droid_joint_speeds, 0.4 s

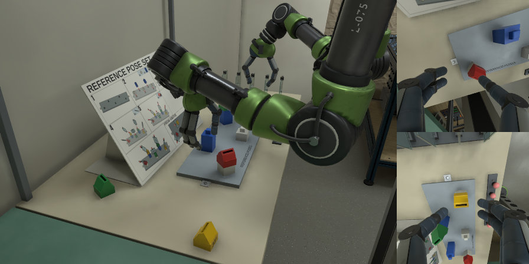R joints 40 -6 113 32 -83 139, 403 -402 138, -3 13 -99, -99 -12 1, 54, tips 0 -36 145, 12 35 146, -12 35 146. L joints -11 -1 106 49 -107 101, 404 64 135, -11 -9 -99, -26 -96 11, 57, tips 0 38 145, 12 -37 146, -12 -37 146. Torso joints 769. Base. Camera 81 751 550, 39 -79 -47, -90 -44 0

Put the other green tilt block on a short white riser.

[0.00, 0.00, 0.00, 0.00, 0.00, 0.00, 0.57, 0.000, 0.000, 0.000, 0.000, 0.000, 0.000, 0.000, 0.000, 0.000, 0.58, 0.23, -0.33, 0.09, 0.23, 0.42, 0.54, 0.000, 0.000, 0.000, 0.000, 0.000, 0.000, 0.000, 0.000, 0.000, 0.000, 0.000, 0.000, 0.000]
